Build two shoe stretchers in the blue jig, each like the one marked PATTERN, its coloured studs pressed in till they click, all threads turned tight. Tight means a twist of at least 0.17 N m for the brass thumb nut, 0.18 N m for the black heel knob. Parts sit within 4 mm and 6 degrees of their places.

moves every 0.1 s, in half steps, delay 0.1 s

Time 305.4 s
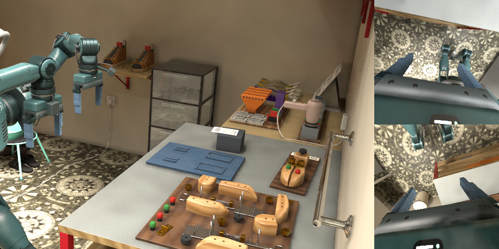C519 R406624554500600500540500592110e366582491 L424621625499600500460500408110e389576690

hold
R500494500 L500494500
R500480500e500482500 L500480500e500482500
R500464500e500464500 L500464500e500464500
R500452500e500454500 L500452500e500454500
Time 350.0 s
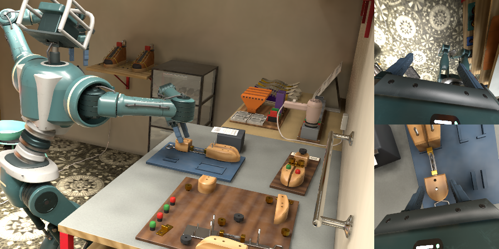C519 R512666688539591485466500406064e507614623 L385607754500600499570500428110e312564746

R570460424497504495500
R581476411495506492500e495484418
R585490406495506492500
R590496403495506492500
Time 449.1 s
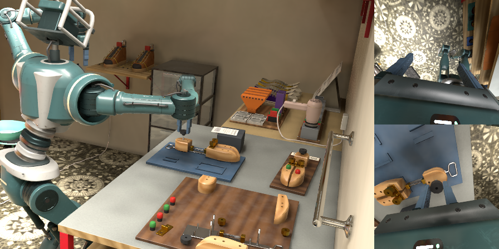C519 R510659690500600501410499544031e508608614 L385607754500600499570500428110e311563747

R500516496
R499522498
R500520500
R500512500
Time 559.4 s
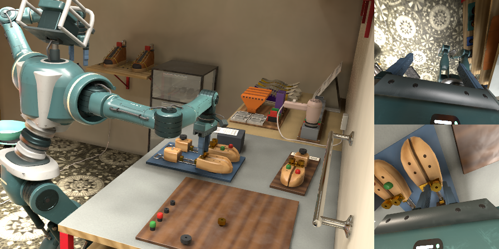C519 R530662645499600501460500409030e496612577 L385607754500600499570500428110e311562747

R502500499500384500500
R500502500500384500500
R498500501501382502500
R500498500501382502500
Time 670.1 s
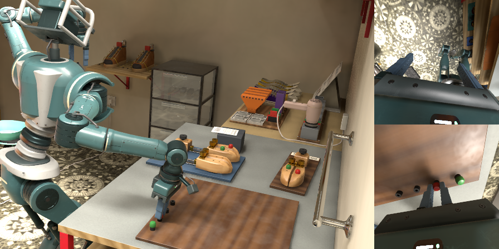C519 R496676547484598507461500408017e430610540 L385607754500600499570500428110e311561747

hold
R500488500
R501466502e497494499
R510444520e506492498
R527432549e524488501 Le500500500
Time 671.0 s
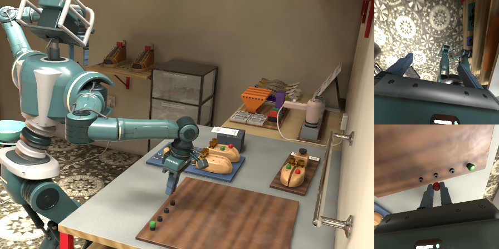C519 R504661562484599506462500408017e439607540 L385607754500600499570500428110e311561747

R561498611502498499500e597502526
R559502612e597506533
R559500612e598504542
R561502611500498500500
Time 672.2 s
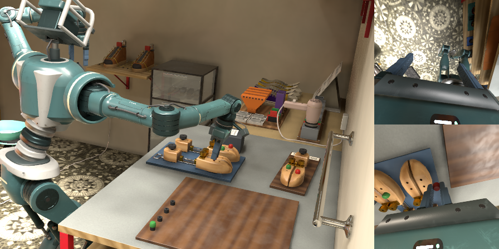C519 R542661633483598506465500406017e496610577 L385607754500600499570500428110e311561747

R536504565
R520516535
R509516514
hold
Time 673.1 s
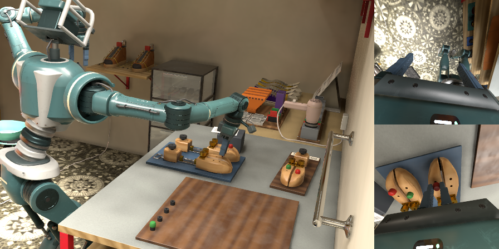C519 R549663648484598507466501406017e503610592 L385607754500600499570500428110e311562747

R502512503
R501518502
R500526500
R499530498
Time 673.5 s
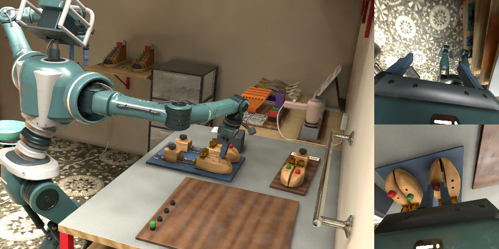C519 R550666648483598507466501406017e504611593 L385607754500600499570500428110e311562747

R499534498
R499540498500500500500
R499542498
hold
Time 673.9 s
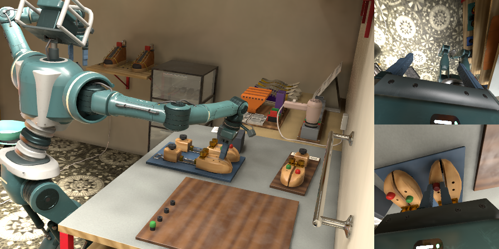C519 R550667648484598508466502406018e504612593 L384607754500600499570500428110e311561747

hold
R500526500
R500512500
R500504500
R500500500
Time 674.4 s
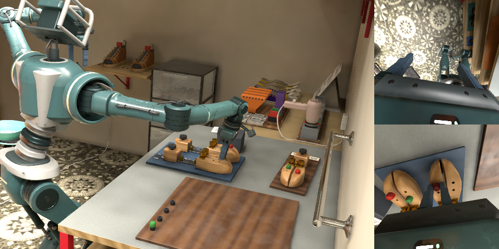C519 R550667648484598508466502406018e504612593 L385608754500600499570500428110e311562747

R500498500
hold
hold
R500498500500500500513
hold
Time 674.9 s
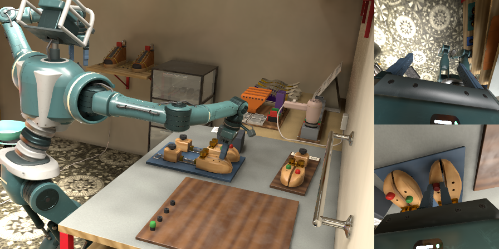C519 R550667648484598507466502406018e503612592 L385607754500600499570500428110e311562747

hold
hold
R499488498
R496468493
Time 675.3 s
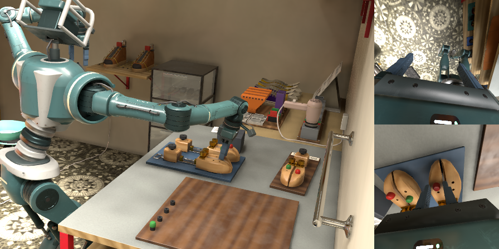C519 R550667648484598507466502406031e503612592 L385607754500600499570500428110e311561747

R483458470
R467462433499502503500
R452476402
R445488391502502503500
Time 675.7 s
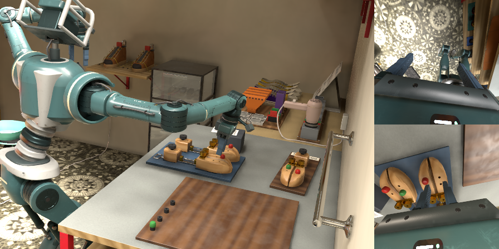C519 R545659638483598507465501406031e501610585 L385607754500600499570500428110e311561747

R442494390
R442498390500502504500
R441500388
R443500387e420496426
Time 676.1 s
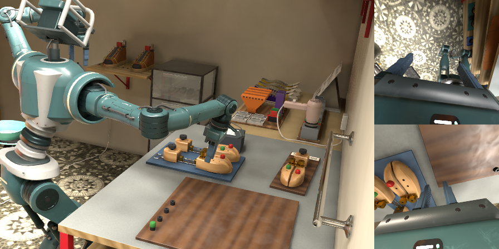C519 R532658615482598508464501407031e486609564 L385607754500600499570500428110e311562747

R442500390500500504500e418502434
R442500390500502504500e414502443
R442500390500502504500e412500451
R444500389
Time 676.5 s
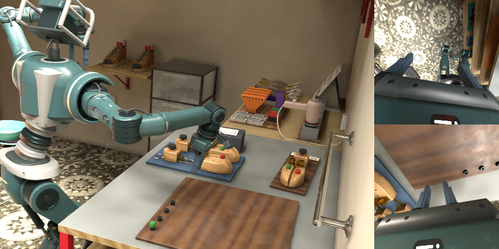C519 R520658591480598509463501407031e468608550 L385607754500600499570500428110e311561747

R444500389499500503500e416478468
R444500389500502504500e416460475
R441498388e420460482
R442498390
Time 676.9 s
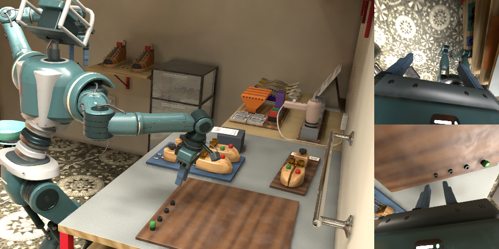C519 R508658567478597510462501407031e449604542 L385608754500600499570500428110e311562747

R445504391499500503500
R446512392499502503500e447494496
R450524403499502503500e453506497
R458538423e470510498
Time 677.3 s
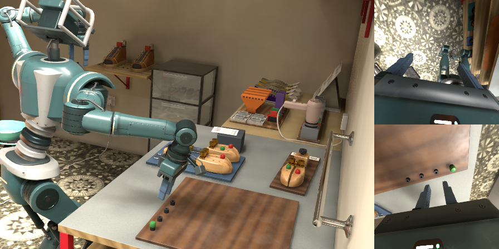C519 R496659543477597510461501408031e435600541 L385608754500600499570500428110e311561747

R472544449499500503500e487510499
R486540474e494516499
R496528490e497512499
R501514497
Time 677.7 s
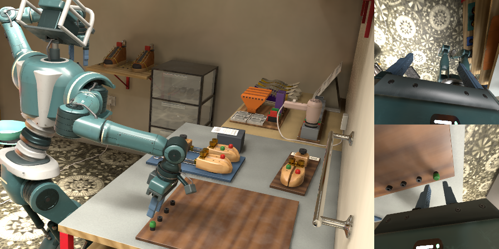C519 R491668534476597510461500408031e430603540 L385607754500600499570500428110e311561747

hold
R500500500
hold
R500508500
R500526500
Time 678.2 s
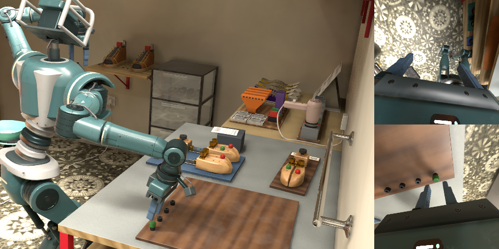C519 R491669534476597510461500408031e431603540 L385607754500600499570500428110e311561747

R501536502
R501532502
R500522500
R499510498
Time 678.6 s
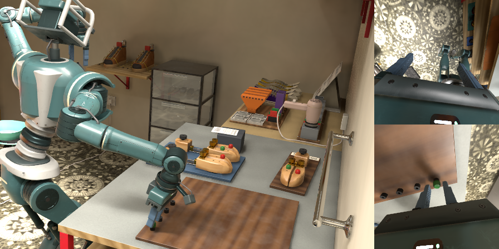C519 R491676534476597510461500408031e432605540 L385607754500600499570500428110e311561747

hold
hold
R500500500500500500478
hold
hold
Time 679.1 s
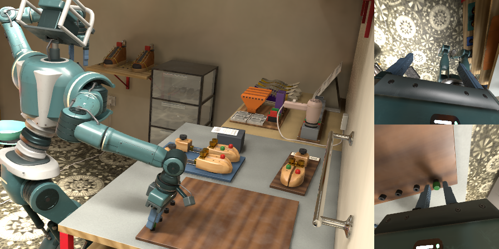C519 R491676534476597510461500408026e432605540 L385607754500600499570500428110e311561747

hold
R501496502
R501476502
R505452508
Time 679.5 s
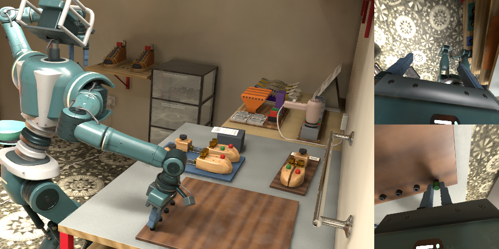C519 R491676534476597510461500408017e432605540 L385607754500600499570500428110e311561747

R518434536e501482502
R530432566e515484502
R545448593e533488503
R551472610e553498504
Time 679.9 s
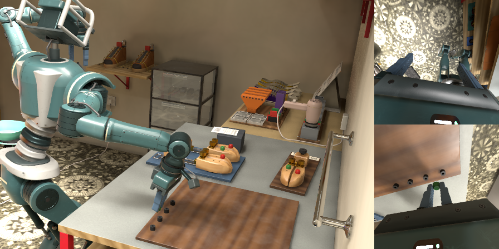C519 R495664541476597510461500408017e433602540 L385607754500600499570500428110e311561747

R554490615502498499500e564508507
R556498618502498499500e571508512
R555500617e580508518
R555500619e586512524
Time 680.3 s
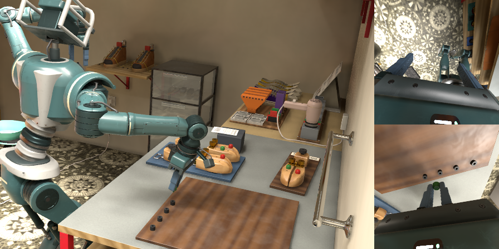C519 R506660565476597510462500407017e445602542 L385607754500600499570500428110e311561747

R553502618502498499500e585512529
R556502618e590514537
R555502617
R555500617
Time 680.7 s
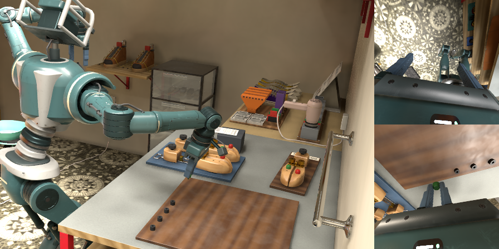C519 R517660590476597510463500407017e464605548 L385607754500600499570500428110e311561747

R552500616
R553500618502498499500
R555500617
R553502613
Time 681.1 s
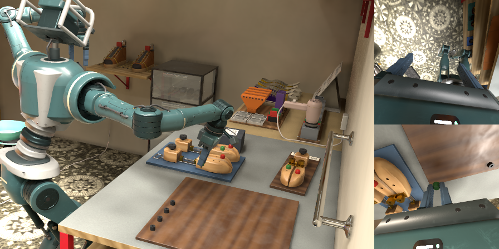C519 R529660616476596510463501407017e484608562 L385607754500600499570500428110e311561747

R546502601
R539502584
R524508553
R512516526
